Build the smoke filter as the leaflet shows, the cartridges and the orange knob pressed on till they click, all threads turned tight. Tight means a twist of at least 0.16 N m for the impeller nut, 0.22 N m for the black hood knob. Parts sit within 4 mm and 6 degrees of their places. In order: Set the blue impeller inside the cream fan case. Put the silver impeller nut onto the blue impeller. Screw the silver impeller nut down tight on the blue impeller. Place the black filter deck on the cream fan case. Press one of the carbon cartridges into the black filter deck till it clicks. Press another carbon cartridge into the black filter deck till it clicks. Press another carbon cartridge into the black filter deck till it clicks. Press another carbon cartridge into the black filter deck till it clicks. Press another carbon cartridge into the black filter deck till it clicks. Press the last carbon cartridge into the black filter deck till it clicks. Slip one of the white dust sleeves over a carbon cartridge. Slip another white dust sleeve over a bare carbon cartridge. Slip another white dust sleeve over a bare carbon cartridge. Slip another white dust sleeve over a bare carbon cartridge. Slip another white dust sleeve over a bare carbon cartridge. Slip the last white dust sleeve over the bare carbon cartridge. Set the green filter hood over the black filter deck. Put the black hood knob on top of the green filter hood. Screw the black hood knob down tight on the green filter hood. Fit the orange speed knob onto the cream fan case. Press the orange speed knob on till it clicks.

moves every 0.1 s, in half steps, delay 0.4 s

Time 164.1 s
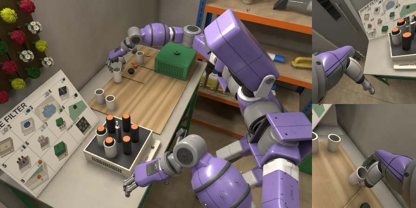C547 R453697502500600500400500496037t515520624i524573625m506571625r490540561e551652517 L498673328500600500599500511096t515512623i521394624m504394625r487393622e574650282

R507454383501518498500t502517496r500501498
R506452379500518500500e445466448
R506454379500518500500e447462442
R506454379500518500500r500501499e443462430
R506456381501518498500e442464419
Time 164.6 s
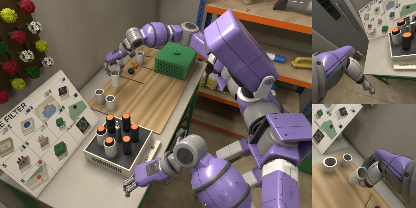C547 R455685478499600500400499507037t515520624i524573625m507571625r490541558e545647513 L498673328500600500599500511096t515512623i521394624m504394625r487393622e574650282

R506452379500518500500e447462412
R508454381500518500500e454462406
R508454381500518500500e459462397
R506458387500514500500e468462396
R507466396500512500500
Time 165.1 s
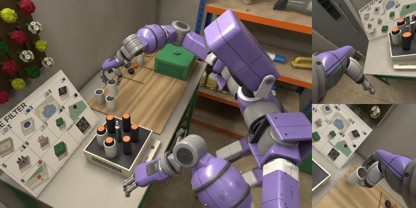C547 R456673447500600500403500524037t515520624i524573625m507571625r490543556e530638496 L498673328500600500599500511096t515512623i521394624m504394625r487393622e574650282

R505474412
R504482427500504500500
R502494449
R503504469
R500506487
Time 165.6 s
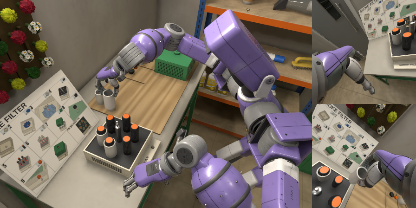C547 R458662417500600500407500538037t515520624i524573625m507571625r490543556e521629471 L498673328500600500599500511096t515512623i521394624m504394625r487393622e574650282

hold
hold
hold
R502512501
R504522501503500499500
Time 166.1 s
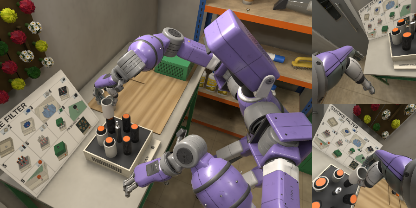C547 R458660405500600500408500539037t515520624i524573625m507571625r490543556e519628459 L498673328500600500599500511096t515512623i521394624m504394625r487393622e574650282

R502526501
R500522500
R500520500
R500522500
R500528500e497510503
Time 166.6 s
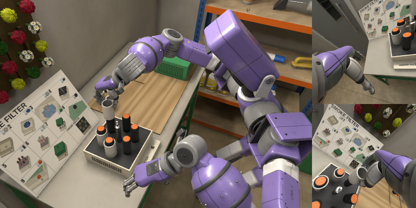C547 R459663405500600501408500539037t515520624i524573625m507571625r490543556e518629460 L498673328500600500599500511096t515512623i521394624m504394625r487393622e574650282

R500538500e498508506
R500548500e495518507
R500556500t503517496e493526506
R500560500
R500556500
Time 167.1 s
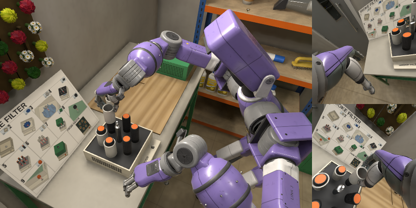C547 R459671405500600502408500539037t515520624i524573625m507571625r490543556e517632461 L498673328500600500599500511096t515512623i521394624m504394625r487393622e574650282

R501544498
R501534498
R501522498
R501514498
hold
